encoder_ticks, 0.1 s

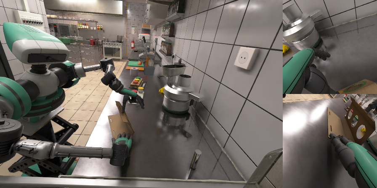R joints -67 137 60 72 157 -62 -100, 577 -160 790, 4 20 -98, -18 96 20, 30, tips 56 104 74, 27 144 97, 4 154 101, -18 145 97, -40 123 85. L joints 118 28 -94 103 56 -86 108, 600 23 948, 21 -19 -96, -88 -46 -10, 96, tips 15 11 123, 24 -106 124, 7 -106 125, -10 -40 66, -22 -39 59. Torso joints 148. Base. Camera 693 -606 1345, -7 90 -43, 99 11 7
1283,3607,2730,2865,3837,1338,910,30,56,104,74,27,144,97,4,154,101,-18,145,97,-40,123,85,3386,2369,983,3220,2691,1071,3277,96,15,11,123,24,-106,124,7,-106,125,-10,-40,66,-22,-39,59,148,0,0,2048

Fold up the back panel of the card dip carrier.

1295,3629,2696,2867,3792,1362,940,15,56,104,75,26,128,110,5,124,124,-18,145,97,-40,123,85,3342,2395,994,3293,2670,1092,3358,96,16,13,122,24,-106,124,6,-107,125,-10,-40,66,-21,-39,59,147,0,0,2048
